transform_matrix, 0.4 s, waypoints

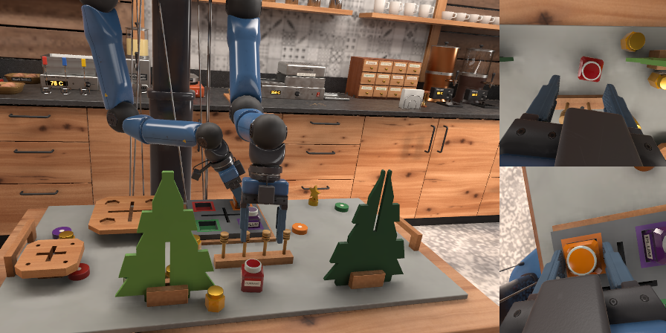R 338 196 59, 0 48 -88, 100 0 0, 58. L 668 167 128, 25 -4 -97, -17 -98 0, 66. Base. Camera 1350 -46 541, -91 23 -34, 22 97 8
right matrix: 0.000 1.000 -0.001 0.338 0.878 0.000 0.478 0.196 0.478 -0.001 -0.878 0.059; gripper: 0.058
left matrix: 0.953 -0.175 0.247 0.668 -0.170 -0.985 -0.041 0.167 0.250 -0.003 -0.968 0.128; gripper: 0.066
base: 0.000 0.000 0.000

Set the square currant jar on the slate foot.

right matrix: 0.000 1.000 0.000 0.338 0.879 0.000 0.478 0.191 0.478 0.000 -0.879 0.068
left matrix: 0.953 -0.175 0.246 0.672 -0.169 -0.985 -0.044 0.150 0.250 0.000 -0.968 0.105
